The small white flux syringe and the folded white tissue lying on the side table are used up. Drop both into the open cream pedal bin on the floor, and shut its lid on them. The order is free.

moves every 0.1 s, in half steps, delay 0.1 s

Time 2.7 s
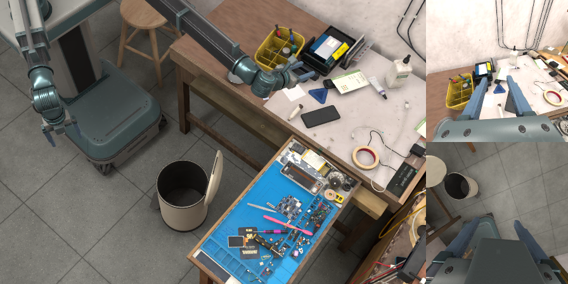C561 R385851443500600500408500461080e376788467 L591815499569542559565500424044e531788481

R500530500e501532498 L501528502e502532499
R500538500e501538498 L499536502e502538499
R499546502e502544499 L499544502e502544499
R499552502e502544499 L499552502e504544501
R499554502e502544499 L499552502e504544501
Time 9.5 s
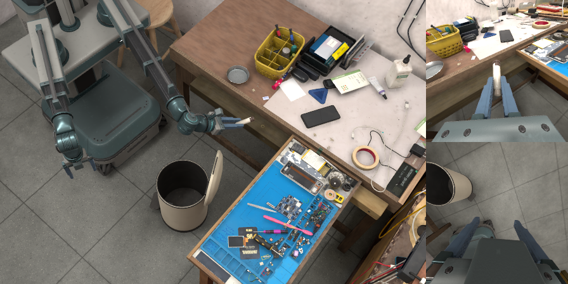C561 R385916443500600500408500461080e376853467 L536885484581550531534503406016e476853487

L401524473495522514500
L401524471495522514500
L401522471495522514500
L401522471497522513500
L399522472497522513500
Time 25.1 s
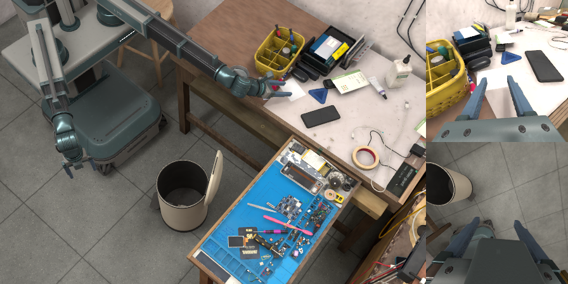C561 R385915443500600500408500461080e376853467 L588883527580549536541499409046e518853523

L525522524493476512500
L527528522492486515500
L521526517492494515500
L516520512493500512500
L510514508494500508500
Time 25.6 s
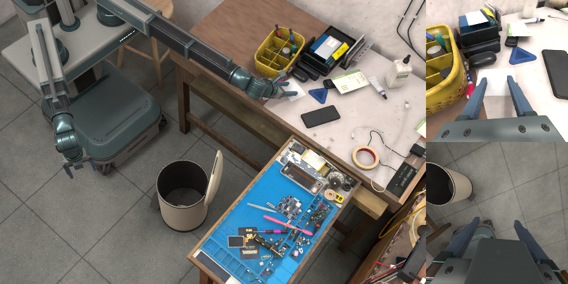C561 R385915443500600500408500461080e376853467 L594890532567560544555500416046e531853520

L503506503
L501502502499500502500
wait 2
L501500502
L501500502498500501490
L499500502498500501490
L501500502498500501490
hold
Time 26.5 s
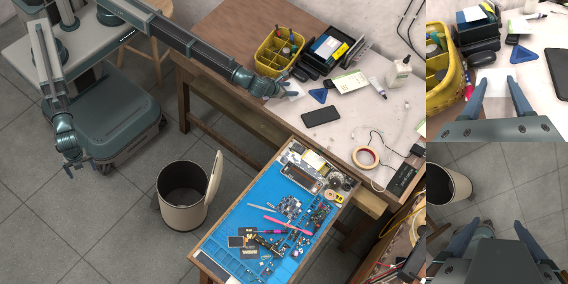C561 R385915443500600500408500461080e377853467 L595891533566562543554500416046e534853521

L500500500498500501490
L500500500498500501490
L500500500498502501490
L500500500498502501490
L500500500500500500490
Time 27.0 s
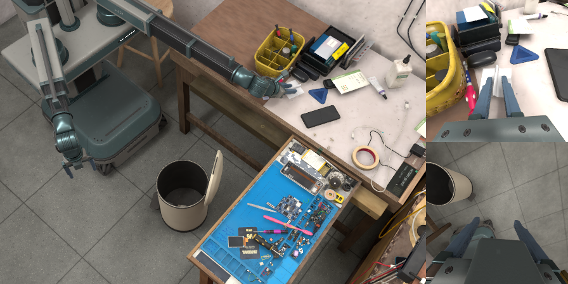C561 R385915443500600500408500461080e377853467 L595891533566561543554500416021e534853522

L500500500500500500492
L500500500498500501494
hold
hold
hold
hold
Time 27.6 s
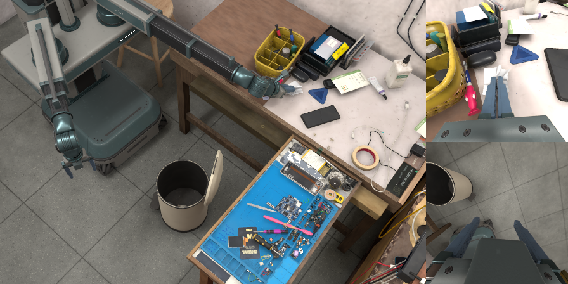C561 R385915443500600500408500461080e377853467 L595891533566561543555499416003e534853522

L498500501
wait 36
L498488501503500495500
L498472499509500489500
L495452497515500479500
L486438494515502473500
L464440483516506475500
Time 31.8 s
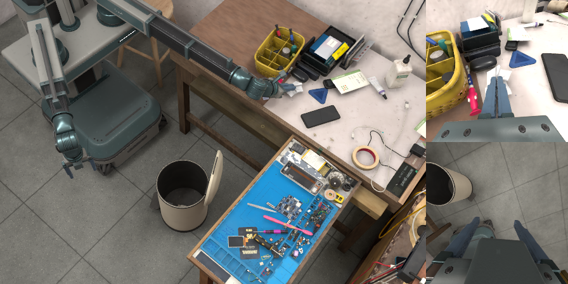C561 R385915443500600500408500461080e376853467 L595886532571553546555500416002e531853519

L442450468511508480500
L422470457505510488500
L410488450503512497500
L405496447500514500500
L405498447500516500500
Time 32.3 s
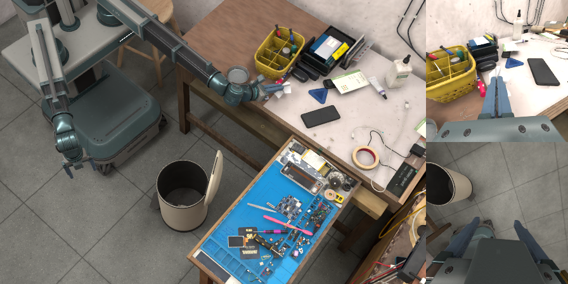C561 R385915443500600500408500461080e376853467 L578877523581538544547500412002e509853514

L405500447501516502500
L407502447499516502500
L407502447499516502500
L405504447499516502500
L405510447498516507500
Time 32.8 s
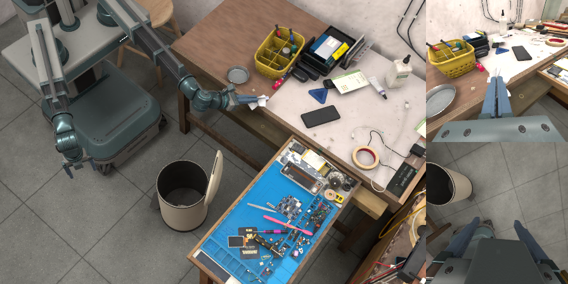C561 R385915443500600500408500461080e377853467 L552877508587539531534500406002e483853509

L405516447498516509500
L405524447497516513500
L407530449496516516500
L407534449497516519500
L407536449497518519500
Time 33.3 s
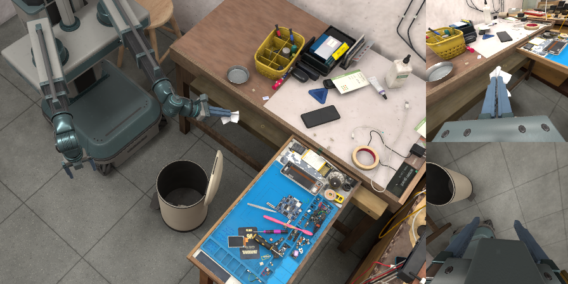C561 R385915443500600500408500461080e377853467 L526883493586548517519500402002e461853505

L405536449498518521500
L406536451498516521500
L405534449498516521500
L407532449498516521500
L413528453499516519500
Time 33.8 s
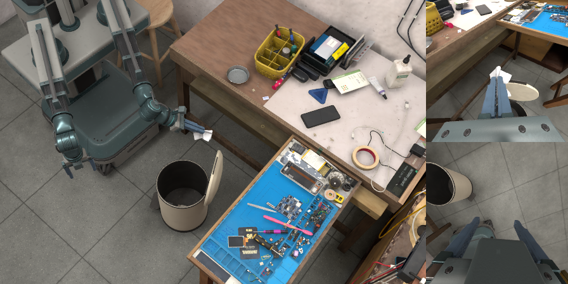C561 R385915443500600500408500461080e377853467 L500893479577564503503501400002e444853501

L423524461498514517500
L443518472499510513500
L464512483500506508500
L483504492499504504500
L493500498
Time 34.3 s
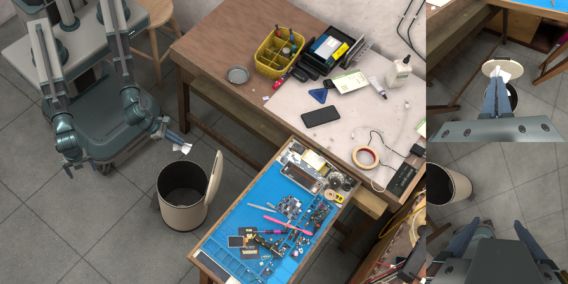C561 R385915443500600500408500461080e377853467 L482899469567574495492500400002e433853497

hold
L501498502
hold
R501500502 L501500502500500500500
R501506502e502510499 L501508502e502510499
R501516502e502518499 L501516502e500518500
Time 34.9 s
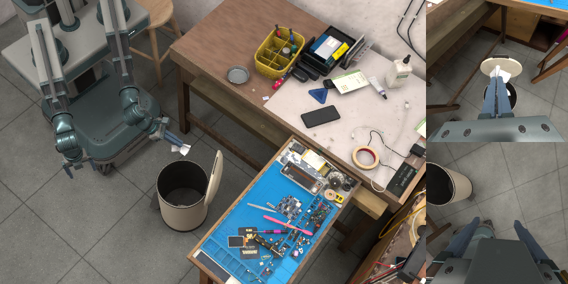C561 R385916443500600500408500461080e377853467 L481900468567574494491499400002e433853497

R501524502e502526499 L501524502e500526500
R498532501e500534500 L499532502e500534500
R498538501e499540498 L499538502e500540500
R501544502e502542499 L501544502e504542499
R501552502e502544499 L501552502e506544498
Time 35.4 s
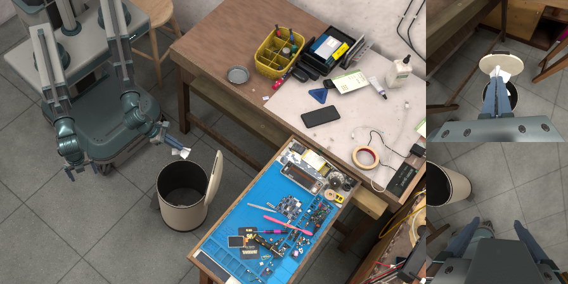C561 R385924443500600500408500461080e376861467 L481907468567574494491500400002e433861497

R501554502e502544499 L501552502e506544498
R499554502e500544500 L498550501e504544499
R499554502e500544500 L498550501e501544498
R500554500e501544498 L499548502e502544499
R500552500e501544498 L501546502e500544500
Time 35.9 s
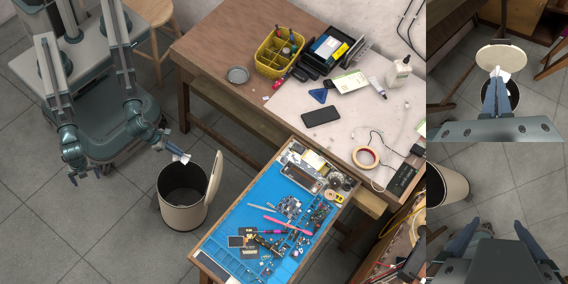C561 R385935443500600500408500461080e377873467 L481920468565576494491500400002e434873497

R501552502e502544499 L501546502e500544500
R501556502e500544500 L500550500e502544499
R501552502e502544499 L498548501e502544499
R498552501e500544500 L499546502e500544500
R498552501e500544500 L501546502e500544500
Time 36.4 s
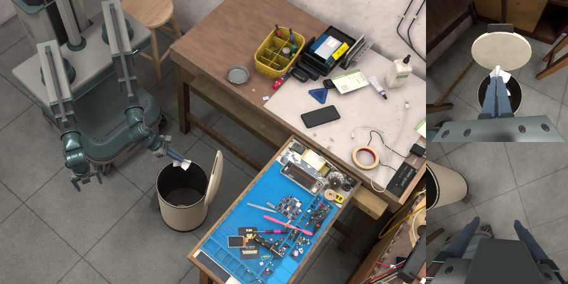C561 R385949443500600500408500461080e377886467 L481933468565576494491500400002e434886497

R501552502e502544499 L501548502e502544499
R501552502e502542499 L500548500e502542499
R500552500e502544499 L498548501e502544499
R500552500e499544498 L499546502e500544500
R499554502e500544500 L501548502e502544499
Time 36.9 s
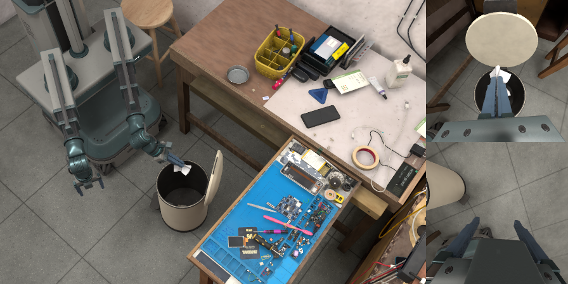C561 R385961443500600500408500461080e377898467 L481946468565576494491500400002e434898497

R499554502e500544500 L500548500e502544499
R500554500e502544499 L500548500e502544499
R500554500e502544499 L499548502e500544500
R501552502e502544499 L501546502e500544500
R501552502e500544500 L501546502e502544499
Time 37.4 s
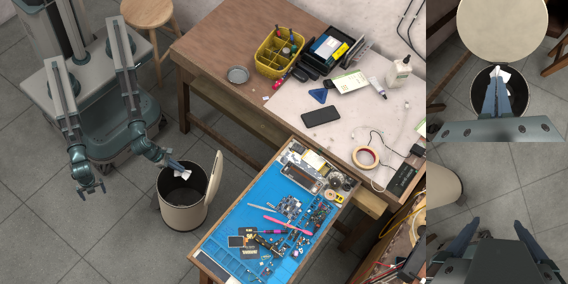C561 R385974443500600500408500461080e377911467 L481958468565576494491500400002e434911497

R500554500e502544499 L500548500e502544499
R500552500e500544500 L498546501e500544500
R499550502e500544500 L499544502e500544500
R499544502e500544500 L501540502e498544501
R500536500e502538499 L500530500e496538499
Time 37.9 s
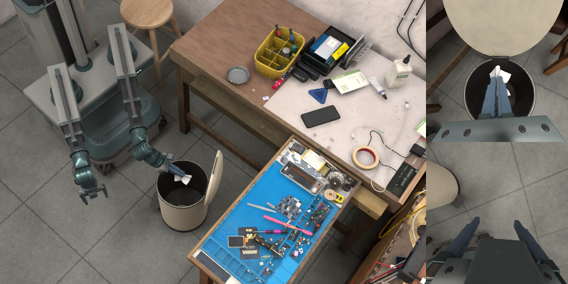C561 R385986443500600500408500461080e377923467 L481971469566575494491500400002e434923497

R500522500e501526498 L500520500e498526499
R500510500e502514499 L501510502e500514500
L501502502
hold
hold
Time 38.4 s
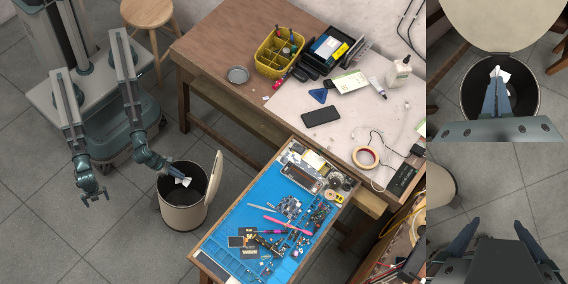C561 R385992443500600500408500461080e377930467 L481976469567574494491500400002e433930497

L500498500500500500534
hold
hold
hold
hold
hold
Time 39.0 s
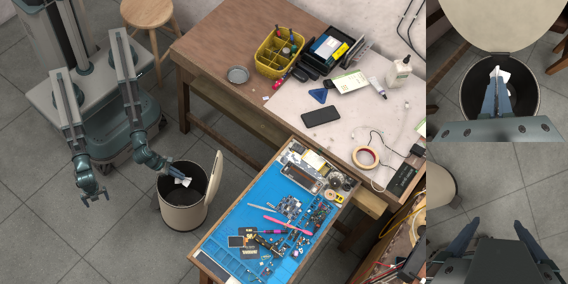C561 R385992443500600500408500461080e377929467 L481976468566574494491500400011e433929497

hold
hold
hold
hold
hold
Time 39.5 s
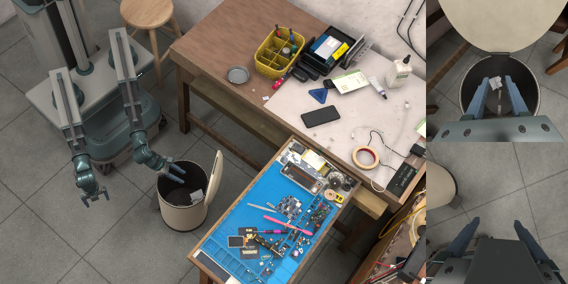C561 R385992443500600500408500461080e377929467 L481976468566574494491500400036e433929497

hold
L501496502
hold
hold
hold
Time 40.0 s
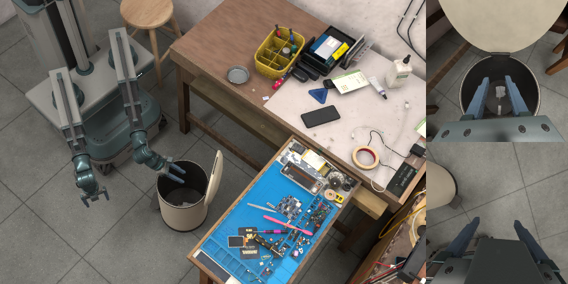C561 R385992443500600500408500461080e377929467 L481976469567574494491500400036e433929497

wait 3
L504492493501498496463
L510482483502498491500
L516470469503496482500
L524458458506492476500
L528446449504490470500
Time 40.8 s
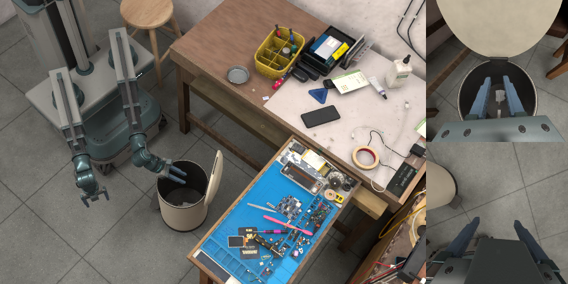C561 R385992443500600500408500461080e377929467 L483973465572569496493502400021e432929492

L528438445503490466500
L528432445503490466500
L530430444503490464500
L526428445501488465500
L525428446499488465500
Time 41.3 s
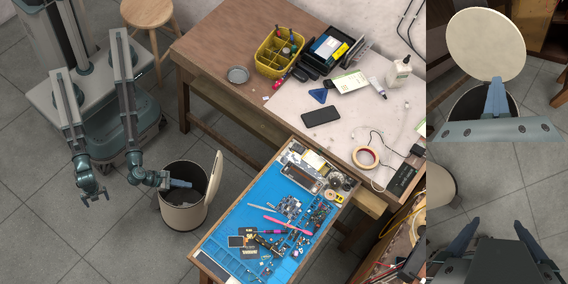C561 R385992443500600500408500461080e377929467 L491958450589544506504506400000e431929471

L525426448499488465500
L528426449499488465500
L539434452498488469500
L550446457498488476500
L562470470499488488500
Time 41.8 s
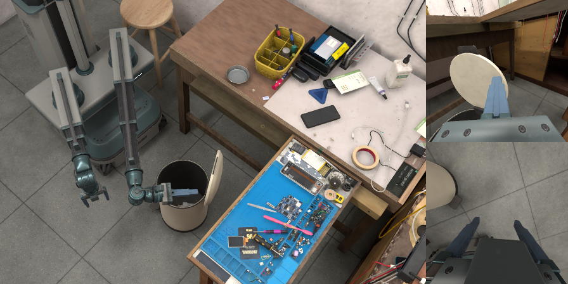C561 R385992443500600500408500461080e377929467 L498941436597518516516502401000e434929449

L566492484499488498500
L566508499497490505500
L558516509496492509500
L552520517497492511500
L548522518497492511500
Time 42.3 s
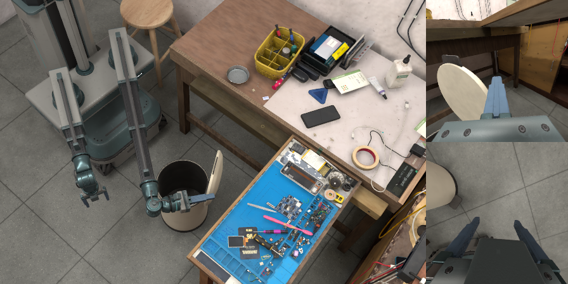C561 R385992443500600500408500461080e377929467 L516939431595514527527500404000e450929439

L543522519497490511500
L531518521496490509500
L507508517497492505500
L483498515498494501500
L468494513500494500500
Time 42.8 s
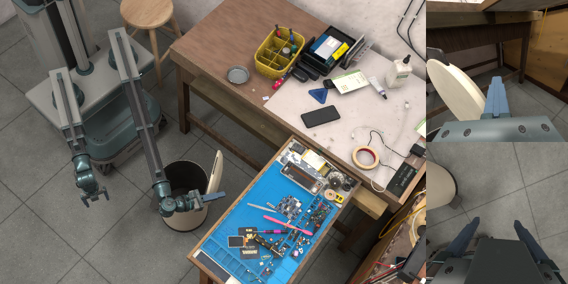C561 R385992443500600500408500461080e377929467 L525944436591523534535500406000e461929439

L466494513502492499500
L462494514500492500500
L459494515499494498500
L455494517499496498500
L453494517500496500500
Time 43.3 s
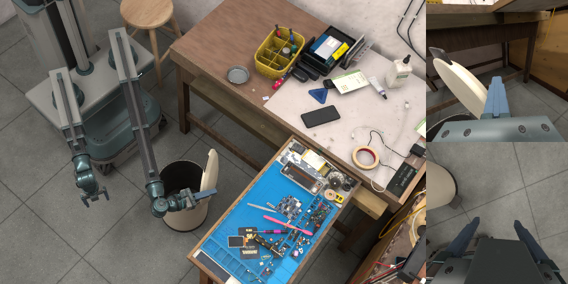C561 R385992443500600500408500461080e377929467 L516944439589522540541500409000e453929439

L449496518500496500500
L447498517500496500500
L447504517499496502500
L443508518497496505500
L441512518496498507500
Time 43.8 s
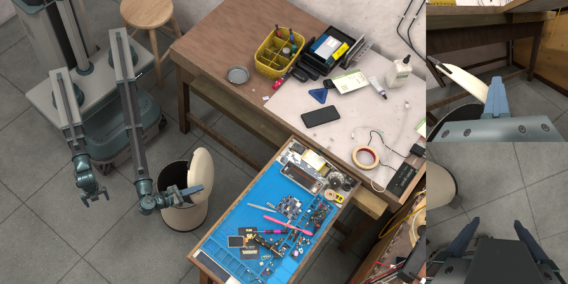C561 R385992443500600500408500461080e377929467 L502944444587523543545500410000e442929441

L443516520496500507500
L455512517496500507500
L468508511497500505500
L485504504
hold
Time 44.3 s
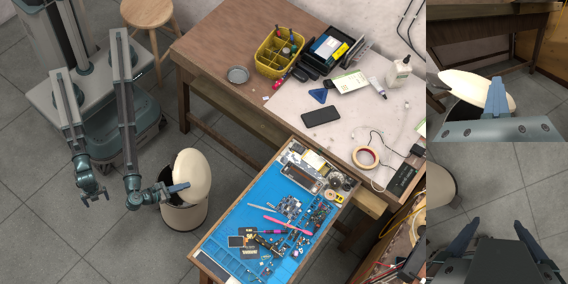C561 R385992443500600500408500461080e377929467 L488948448585529543545500411000e431929446

hold
L501496502
hold
hold
hold
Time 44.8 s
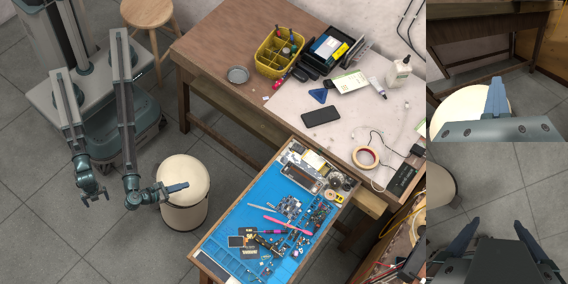C561 R385992443500600500408500461080e377929467 L488948448585530543545500411000e430929446

L499498488500500500540
L498498469500500500540
L497496451500500500540
L496496441500500500540
L496496447500500500540
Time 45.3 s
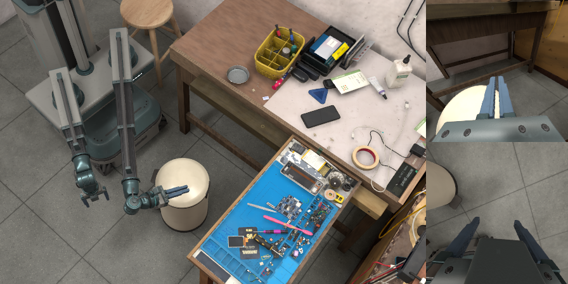C561 R385992443500600500408500461080e377929467 L487948442585530543545500411013e430929440

L498496463500500500540
L500496484500500500538
hold
L501496502
hold
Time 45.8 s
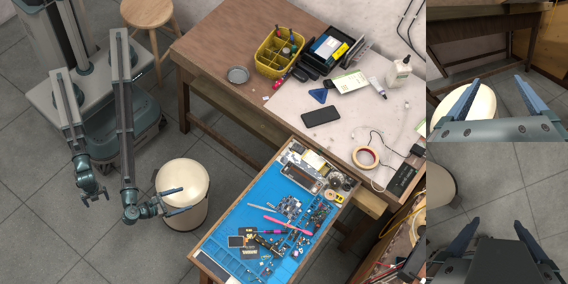C561 R385992443500600500408500461080e377929467 L487948433585529543545501411078e430929431

hold
hold
hold
hold
hold
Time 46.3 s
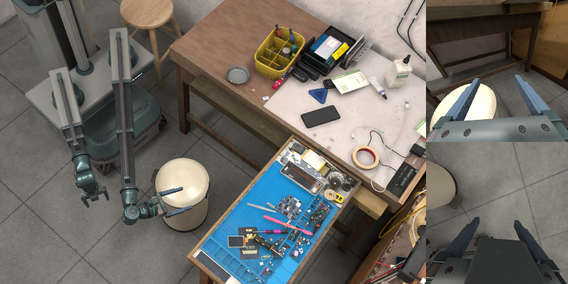C561 R385992443500600500408500461080e377929467 L487948433585529543545501411080e430929431

hold
hold
hold
hold
hold
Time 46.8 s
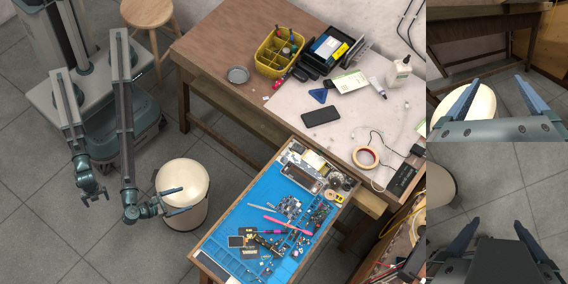C561 R385992443500600500408500461080e377929467 L487948433585529543545501411080e430929431

done
